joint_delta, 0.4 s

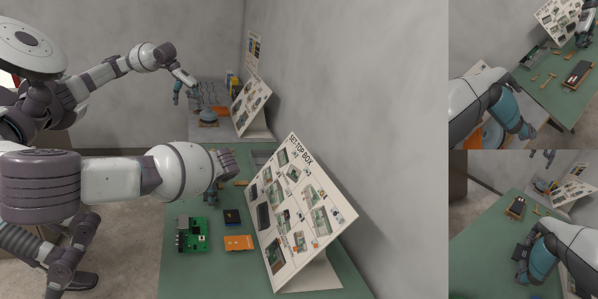R joints 145 40 -120 92 -39 50 117, 760 -92 17, -4 2 -100, -2 100 2, 23, tips 24 27 134, 25 87 136, 9 55 81. L joints 148 84 -89 124 88 -73 27, 624 379 203, 0 0 -100, -97 26 0, 68, tips 21 2 153, 21 -118 154, 9 -54 92. Torso joints 270. Camera 765 -861 655, 4 87 -49, 100 -1 5

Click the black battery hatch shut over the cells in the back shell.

R505501502501501505503485t500504499i500496498m500500500 L500500500500500500500499i500500500m500500499
